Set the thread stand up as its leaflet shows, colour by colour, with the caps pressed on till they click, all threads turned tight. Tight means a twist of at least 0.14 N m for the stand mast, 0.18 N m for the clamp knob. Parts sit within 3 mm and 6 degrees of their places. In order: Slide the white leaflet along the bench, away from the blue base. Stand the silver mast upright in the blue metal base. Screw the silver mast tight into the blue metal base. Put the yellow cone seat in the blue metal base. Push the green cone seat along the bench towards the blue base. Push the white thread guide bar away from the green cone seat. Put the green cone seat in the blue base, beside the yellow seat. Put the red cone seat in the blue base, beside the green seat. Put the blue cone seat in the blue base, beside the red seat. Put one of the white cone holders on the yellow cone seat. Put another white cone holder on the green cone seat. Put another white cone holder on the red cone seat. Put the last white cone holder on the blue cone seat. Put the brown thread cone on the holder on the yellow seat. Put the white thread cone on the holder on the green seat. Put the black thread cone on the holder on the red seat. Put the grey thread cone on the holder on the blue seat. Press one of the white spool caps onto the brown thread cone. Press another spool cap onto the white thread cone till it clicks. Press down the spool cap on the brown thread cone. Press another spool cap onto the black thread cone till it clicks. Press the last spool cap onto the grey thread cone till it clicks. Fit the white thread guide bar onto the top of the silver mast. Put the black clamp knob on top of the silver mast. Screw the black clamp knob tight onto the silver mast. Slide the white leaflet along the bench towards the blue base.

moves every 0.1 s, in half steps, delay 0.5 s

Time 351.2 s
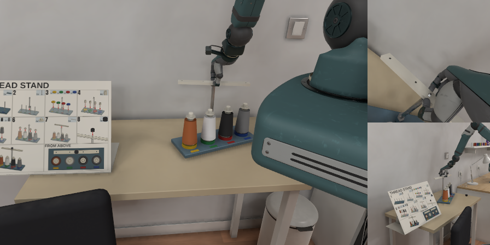C526 R533578484488599501491498600009t517531606i518564608m506545565e556450413

R500502500498500499500t500498500i500502500
R499502502t500495500i500504500
R499504502t499491501i499510500m500500502
R498504501498500499500t499490502m500499505
R486502498498498499500t499494500m500500506
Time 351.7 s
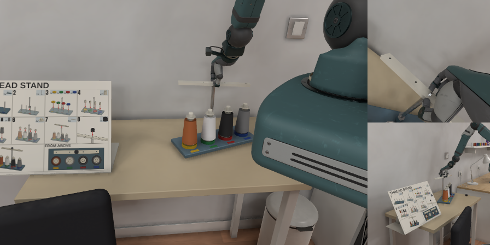C526 R533578484488599501491498600009t517531606i518564608m506545565e556450413

R472500496500494500500i500501500m500500506
R462500493500492500500m500500504
R457502489500492500500m500500503
R457506490498492499500m500500503
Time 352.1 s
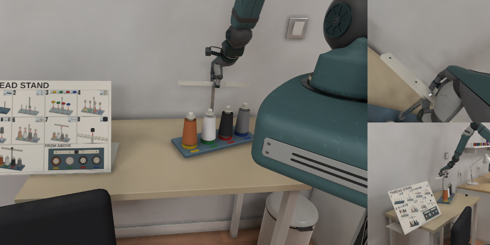C526 R533579484489599500491499600019t517524607i517571608m506544566e556451413

R461500491500492500500m500500502
R466498488500492500500
R467498484500494500500
R468500482500494500500
